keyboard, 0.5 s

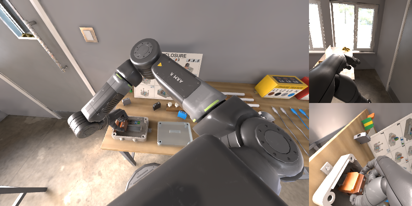R -159 499 260, 42 91 -4, 8 1 100, 30, tips 15 16 125, 16 76 125, 6 45 63, -10 43 56, -22 42 51. L -534 106 -60, -32 66 68, 94 33 12, 96, tips 15 12 123, 21 -106 124, 4 -106 125, -13 -107 122, -28 -104 102. Base. Head -32 50. Camera 554, 1 78 63, 100 -1 0

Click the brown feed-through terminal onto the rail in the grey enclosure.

R> f7 s2 x16
